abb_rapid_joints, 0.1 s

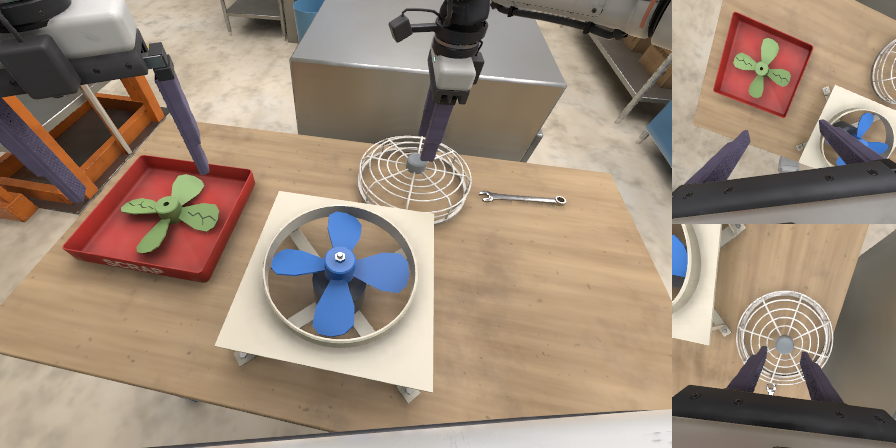R joints 101 23 -109 57 -73 84 -48, 603 -208 119, 0 0 -100, 98 -18 0, 61. L joints 107 47 -84 106 106 -103 -103, 421 206 237, 0 0 -100, 26 -97 0, 128. Torso joints 330. Base. Head -4 53. Camera 144 -5 490, 60 -4 -80, -7 -100 0
T_ROB_R: MoveAbsJ [101.4,23.3,-109.2,57.2,-73.2,83.6,-48.5], vmax, fine, tool0;
T_ROB_R: g_MoveTo 61.5;
T_ROB_L: MoveAbsJ [106.5,46.9,-84.4,106.4,105.9,-103.3,-102.9], vmax, fine, tool0;
T_ROB_L: g_MoveTo 127.6;
Set_torso [329.7];
Set_base [0.0,0.0,0.0];
Set_head [-3.9,53.1];

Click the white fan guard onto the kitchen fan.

T_ROB_R: MoveAbsJ [101.2,22.1,-109.0,56.3,-73.2,83.6,-48.3], vmax, fine, tool0;
Set_base [-0.1,0.0,0.0];
Set_head [-3.8,53.1];
